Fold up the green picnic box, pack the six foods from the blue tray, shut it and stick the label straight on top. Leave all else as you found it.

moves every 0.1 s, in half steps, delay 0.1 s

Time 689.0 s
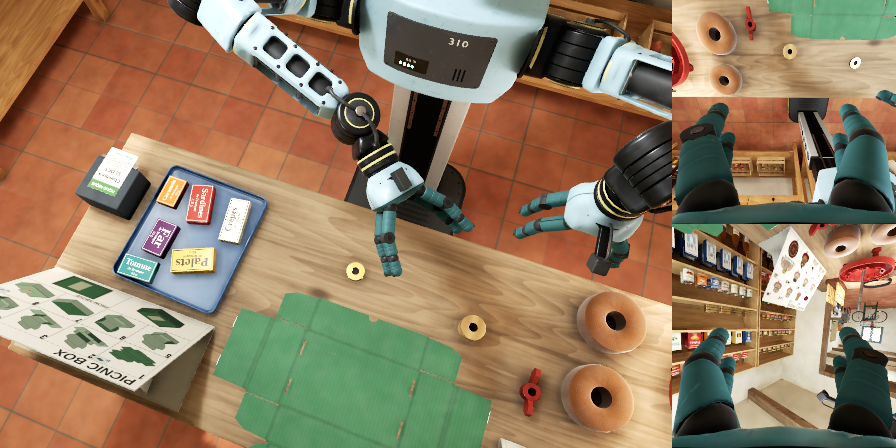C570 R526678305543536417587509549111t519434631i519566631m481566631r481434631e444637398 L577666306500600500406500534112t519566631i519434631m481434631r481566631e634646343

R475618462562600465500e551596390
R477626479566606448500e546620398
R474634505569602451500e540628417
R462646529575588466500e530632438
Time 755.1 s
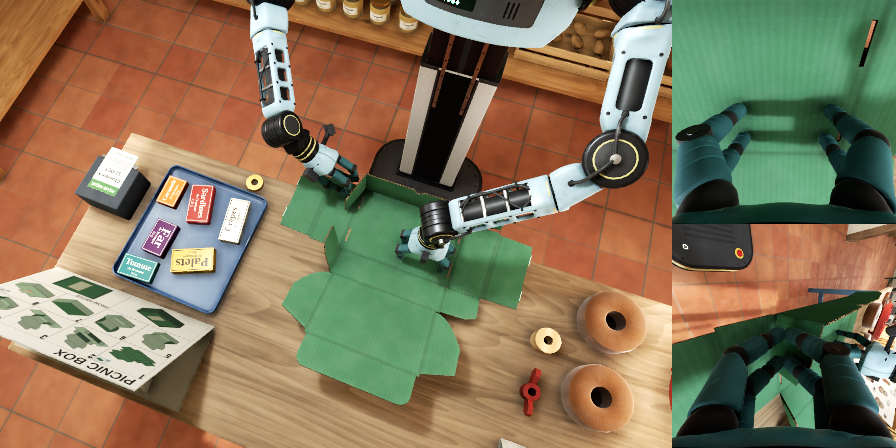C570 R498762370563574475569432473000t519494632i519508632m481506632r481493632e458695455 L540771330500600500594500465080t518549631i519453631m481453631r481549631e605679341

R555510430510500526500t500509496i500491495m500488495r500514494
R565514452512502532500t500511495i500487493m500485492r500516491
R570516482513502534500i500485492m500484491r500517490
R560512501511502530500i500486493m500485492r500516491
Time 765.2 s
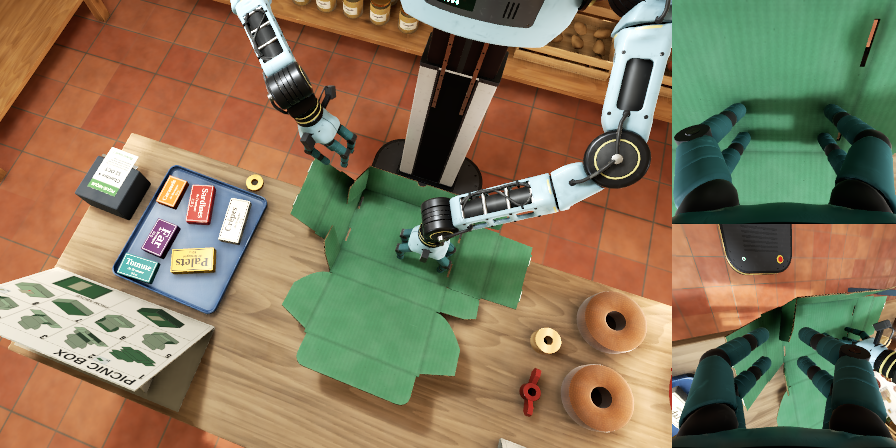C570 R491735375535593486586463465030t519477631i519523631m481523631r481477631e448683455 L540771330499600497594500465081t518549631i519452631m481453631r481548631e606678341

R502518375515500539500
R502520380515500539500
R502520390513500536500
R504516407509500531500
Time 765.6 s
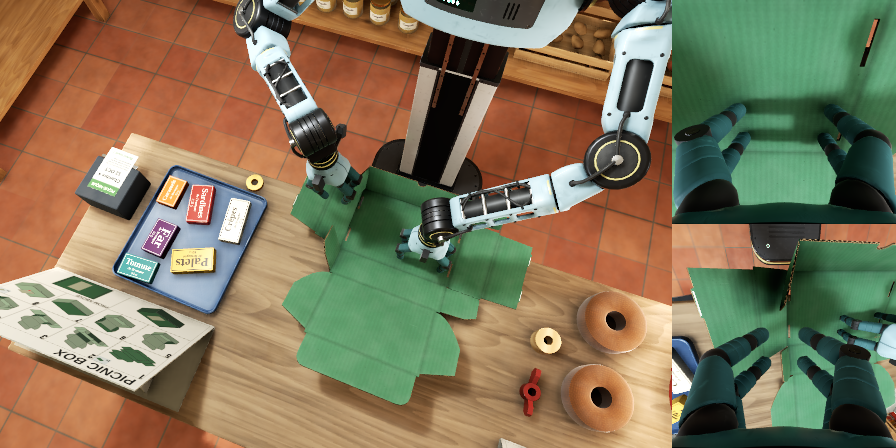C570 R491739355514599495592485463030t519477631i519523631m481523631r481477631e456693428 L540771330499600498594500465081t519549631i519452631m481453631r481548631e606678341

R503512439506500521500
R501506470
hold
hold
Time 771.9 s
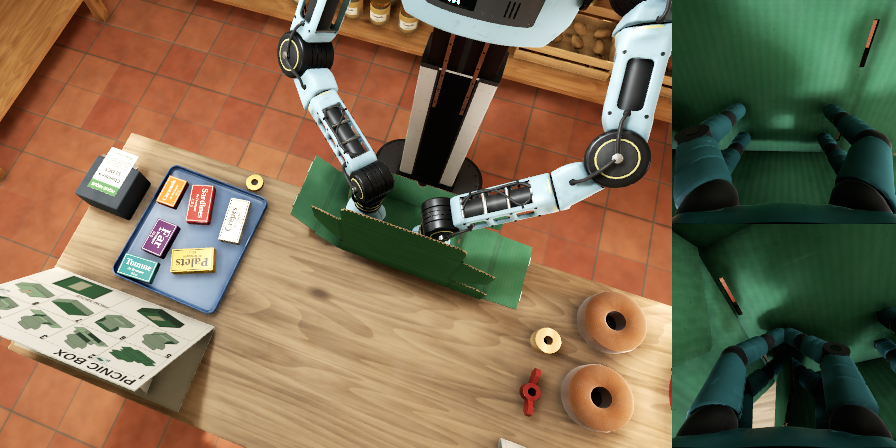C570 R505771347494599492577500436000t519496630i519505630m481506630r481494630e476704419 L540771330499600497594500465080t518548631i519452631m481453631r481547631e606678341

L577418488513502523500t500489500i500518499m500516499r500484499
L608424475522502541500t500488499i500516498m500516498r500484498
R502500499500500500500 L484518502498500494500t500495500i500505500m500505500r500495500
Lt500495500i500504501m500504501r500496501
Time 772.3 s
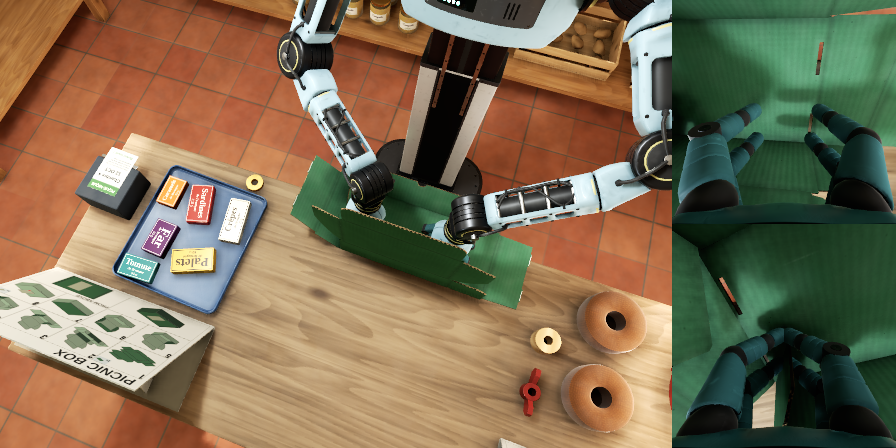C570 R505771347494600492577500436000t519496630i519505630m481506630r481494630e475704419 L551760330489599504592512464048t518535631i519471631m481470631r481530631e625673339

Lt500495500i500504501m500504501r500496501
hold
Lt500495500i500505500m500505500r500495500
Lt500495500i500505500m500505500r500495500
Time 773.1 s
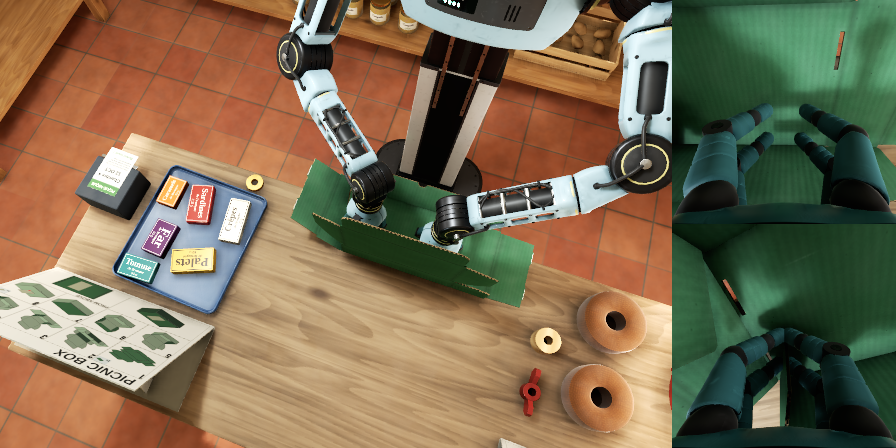C570 R506770347493599492577500436000t519496630i519505630m481506630r481494630e475704419 L545766330497600500593503464025t518523631i519481631m481481631r481519631e614676339

R498510505 L520488497504500509500t500495500i500505500m500505500r500495500
R498514505 L546474491507500519500t500495500i500505500m500505500r500495500
R498516505504500499500 L565462486510500526500t500495500i500505500m500505500r500495500e606472499
R496518506 L573458483511500530500t500495500i500505500m500505500r500495500e615468506
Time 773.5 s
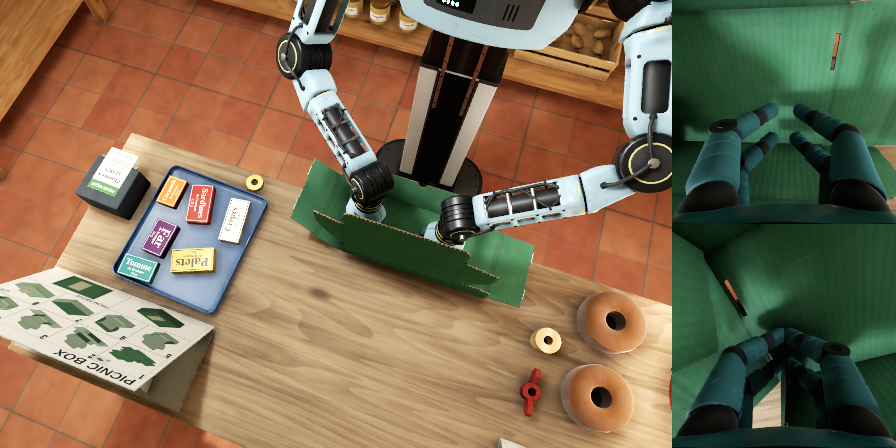C570 R505771347494599492577500436000t519496630i519505630m481506630r481494630e475704419 L547764330493600501593507464013t518516631i519487631m481487631r481514631e619675339

R496522506 L573458483514500531500t500495500i500505500m500505500r500495500
R495526508504500499500 L575458483514500533500t500495500i500505500m500505500r500495500
L590460473517498541500t500495500i500505500m500505500r500495500
R495526508 L610464457521494552500t500495500r500496500
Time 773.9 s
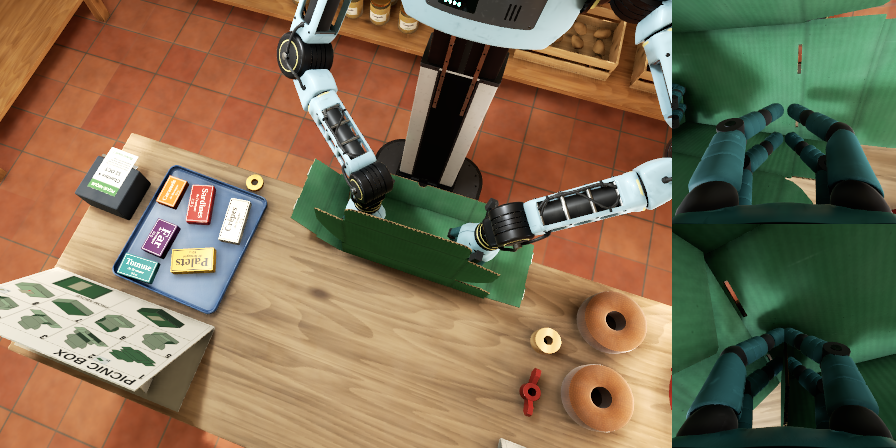C570 R505771347494600492577500436000t519496629i519505630m481506630r481494630e475704419 L559757327475597508590526465002t518510631i519493631m481492631r481508631e638670341

L607478426517480558500t500495500
L591494400513466557500t500496498i500507497m500508497r500492497
L564512380509452552500t500492497i500513494m500514494r500486494
L542524373506444545500t500490495i500516492m500516492r500483492
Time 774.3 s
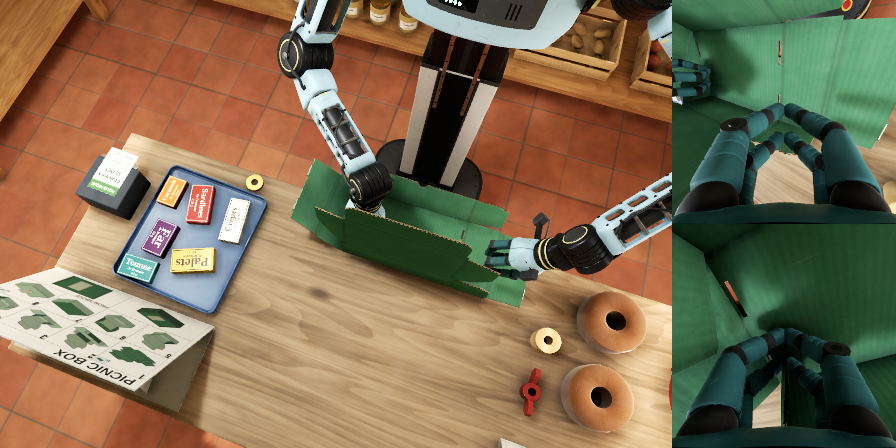C570 R505771347495600493577499436000t518496629i519505629m481506630r481494630e475704419 L575752318447584514580555476000t518507632i519494632m481494632r481507632e656668351

L512532378503448535500i500516491m500517491r500483491
L485534390501458525500e444552487
L454532412501474515500
L439528433i500516492
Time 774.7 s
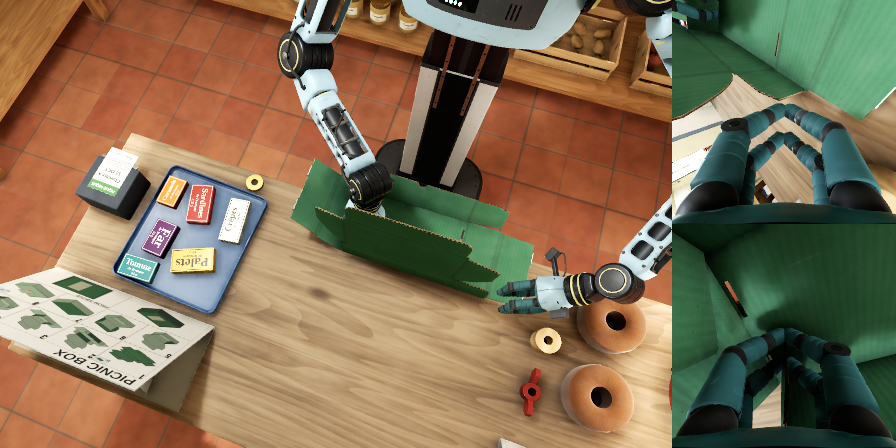C570 R505771347495600493577499436000t518496629i519505629m481506630r481494630e475704419 L579756297428569499569572499000t518506631i519495631m481495632r481505632e652676352

L448518458499494503500
Ri500467475
L487504494
hold
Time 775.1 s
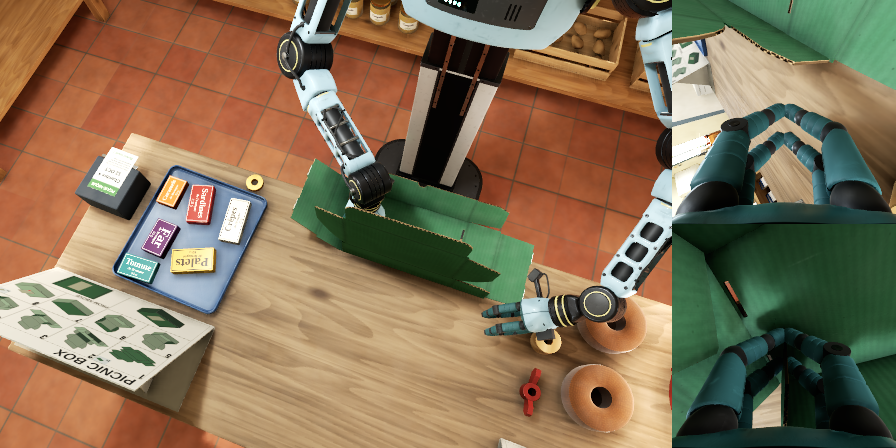C570 R505771347495600493577499436000t518496629i519505629m481506630r481494630e475704419 L571760288426567495567575503000t518506631i519495631m481495632r481505632e641681348

hold
hold
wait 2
L496502500
hold
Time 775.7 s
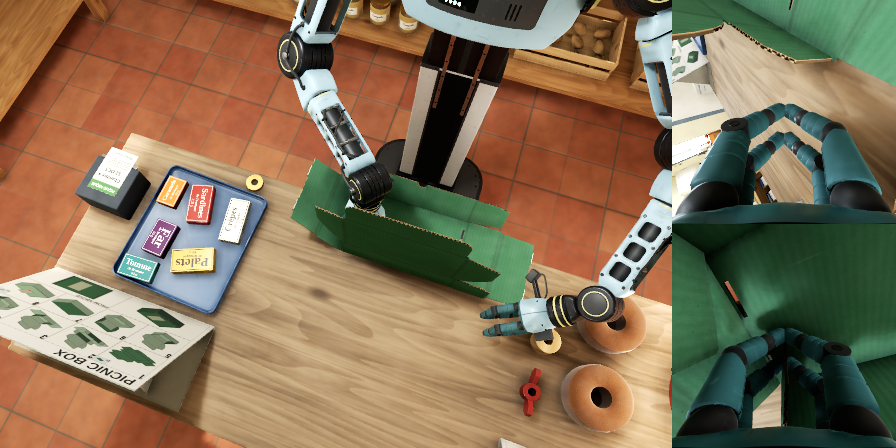C570 R505771347495600493577499436000t518496629i519505629m481506630r481494630e475704419 L571760288426567494567575503000t518506631i519495631m481495632r481505632e641681348

hold
L497500499
hold
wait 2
L491500521500498500500
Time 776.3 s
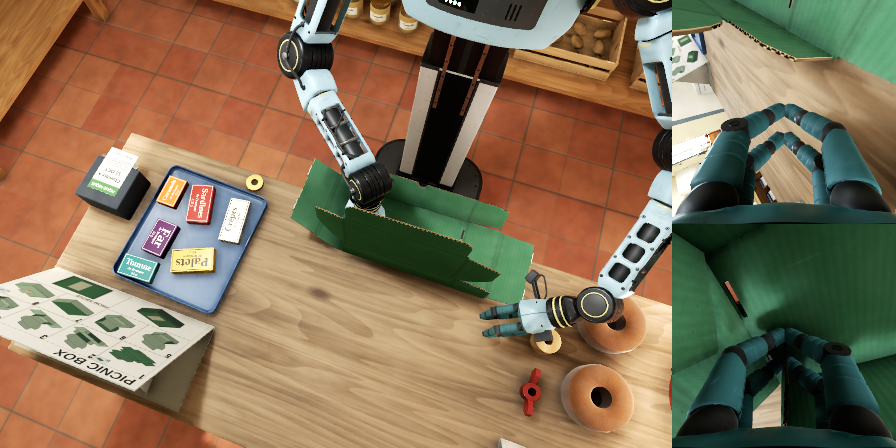C570 R505771347495600493577499436000t518496629i519505629m481506630r481494630e475704419 L571760288426567494567575503000t518506631i519495631m481495632r481505632e640682348

L483500540
L484502561499498498500
L492506571499502498500
L507510581501508497500
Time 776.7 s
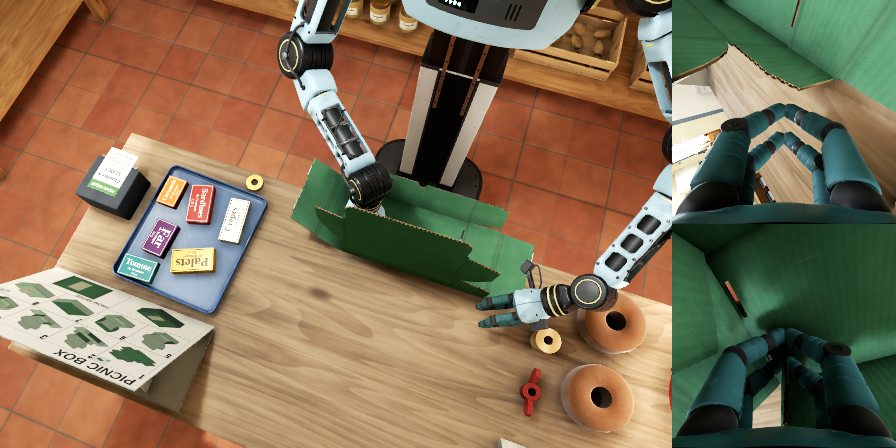C570 R505771347495600493577499436000t518496629i519505629m481506630r481494630e475704419 L569760294426567493567574504000t518506631i519495631m481495632r481505632e644681350

L514516584501516497500
L506516585502526495500e523492511
L489518585501534491500e506492500
L466516581500540487500t500492496i500514493m500515492r500485492e486492484
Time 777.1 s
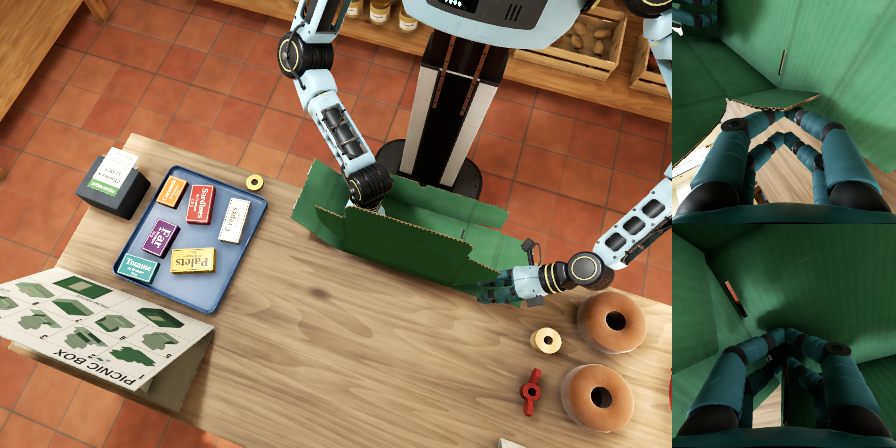C570 R505771347495600493577499436000t518496629i519505629m481506630r481494630e475704419 L571763308427569500569573498000t518506631i519495631m481495632r481505632e651679353

L450514576499542485500t500491496i500516492m500516492r500484492
L443510575494538483500
L443506575491532482500
L444504572485522478500m500516491
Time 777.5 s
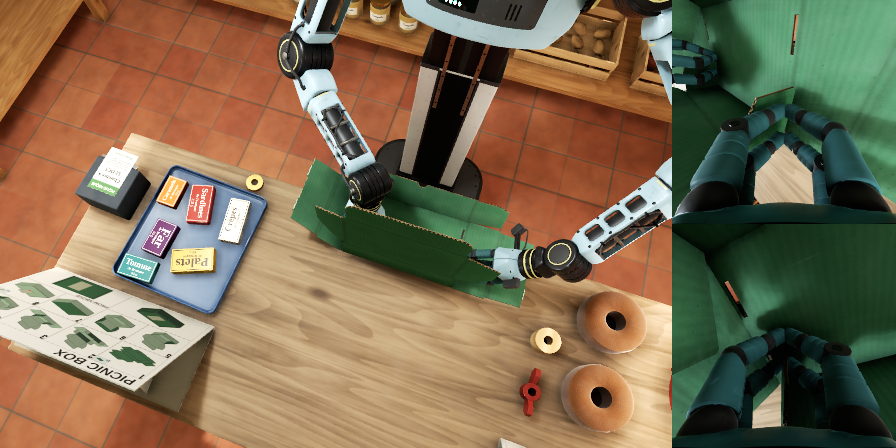C570 R505771347495600493577499436000t518496629i519505629m481506630r481494630e475704419 L563765321435575514572567481000t518506631i519495631m481495632r481505632e648678350

L439504565480516475500t500490495
L429502537474508471500
L419500507469502469500m500516492
L427498480466496472500e414482459
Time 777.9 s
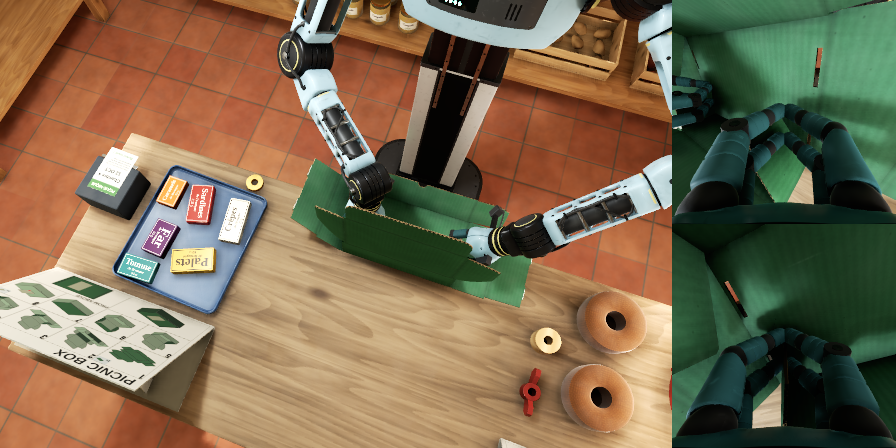C570 R505771347495600493577499436000t518496629i519505629m481506630r481494630e475704419 L554766331448585510578553467000t518506631i519495631m481495631r481506632e642675345

L445498472469496480500e435492475
L488498485489498498500e486490490
L533500507511500513500e534490506
L568500515531502527500e573496524
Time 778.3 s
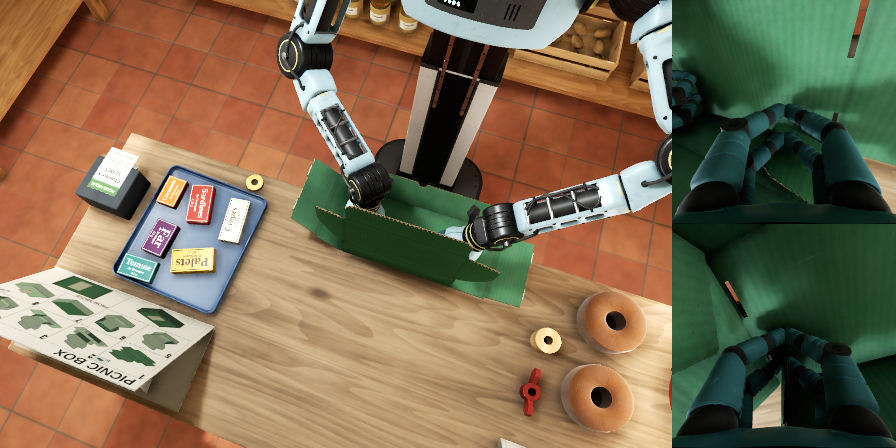C570 R505771347495600493577499436000t518496629i519505629m481506630r481494630e475704419 L547766328455589498583541462000t518506631i519495631m481495632r481505632e631673340

L584498507540500532500
L579494471536496534500
L573486443528492530500
L582466452520496525500
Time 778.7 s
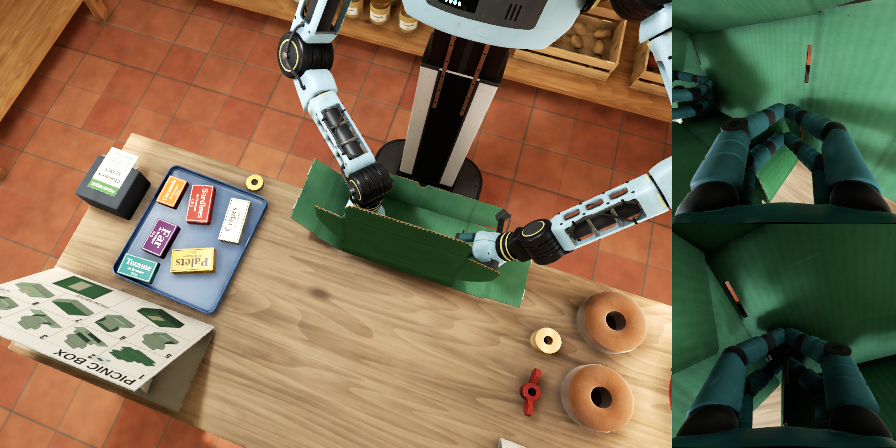C570 R505771347495600493577499436000t518496629i519505629m481506630r481494630e475704419 L559766328442580515575560473000t518506631i519495631m481495632r481505632e643674345

L599446484511504519500
L614440530506508515500
L618444565504508509500
L615454591
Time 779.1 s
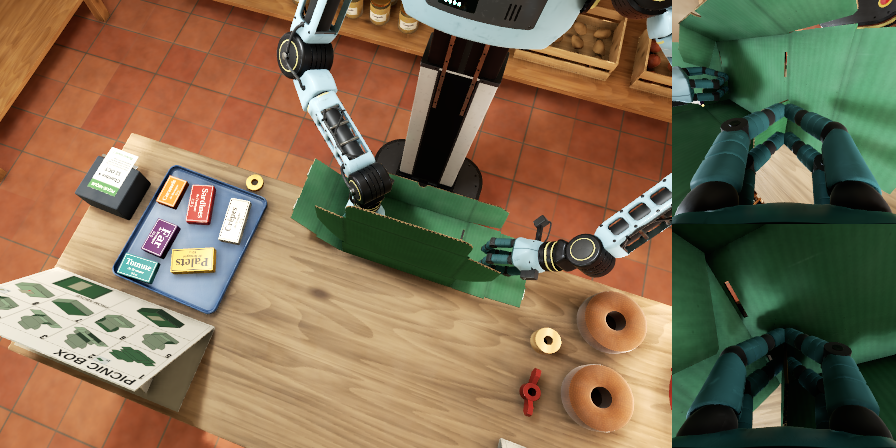C570 R505771347495600493577499436000t518496629i519505629m481506630r481494630e475704419 L576758326434572521568569476000t518506631i519495631m481495632r481505632e655673352

L605464604
L575482615
L544500622
L515516625
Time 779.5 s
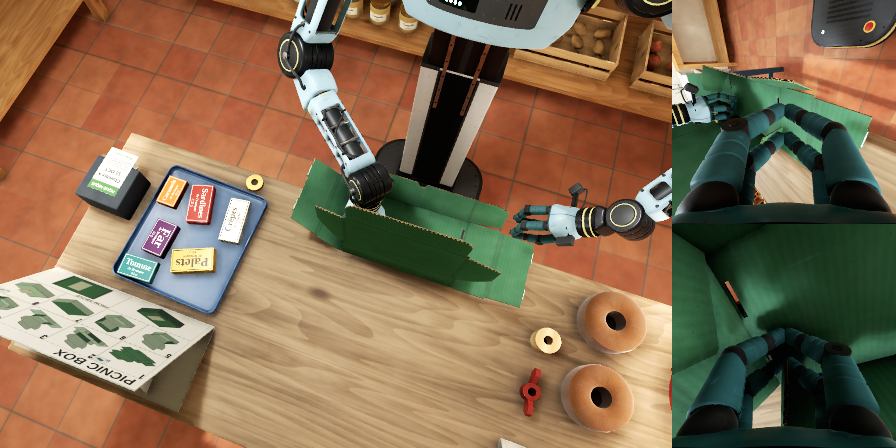C570 R505771347495600493577499436000t518496629i519505629m481506630r481494630e475704419 L592753343433571522567570476000t518506631i519495631m481495632r481505632e671662365

L499524622
L491526612
L490522598
L490514566
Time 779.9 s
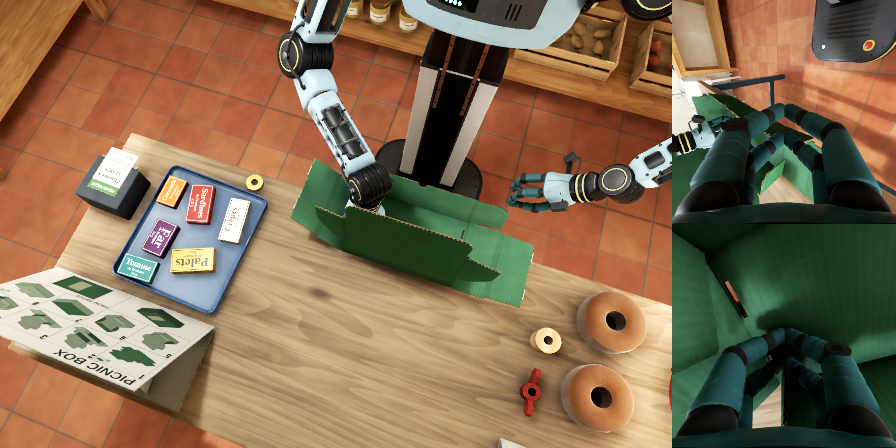C570 R505771347495600493577499436000t518496629i519505629m481506630r481494630e475704419 L592757363433571522567570476000t518506631i519495631m481495632r481505632e674659370

L494508534
hold
hold
hold
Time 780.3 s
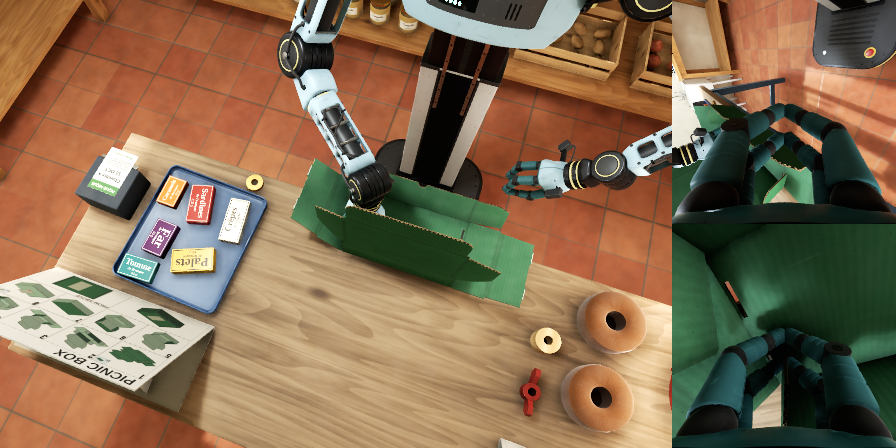C570 R505771347495600493577499436000t518496629i519505629m481506630r481494630e475704419 L592758369433571522567570476000t518506631i519495631m481495632r481505632e675660371

L494524489500502500500e487516483
L490548478
L485558459
L482550447
